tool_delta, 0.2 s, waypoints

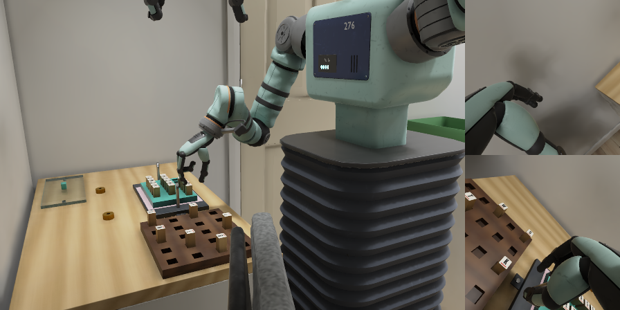R -97 274 819, 0 100 0, -93 0 -36, 16, tips 13 19 104, 13 59 105, 6 37 62. L -35 -51 425, 0 100 0, 92 0 40, 81, tips 13 10 103, 18 -89 104, 3 -90 105. Base. Camera 350, 0 25 97, 100 1 0

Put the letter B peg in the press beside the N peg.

R551501500500500500500t500499500i500500500m500500500 L500500500 B500500500
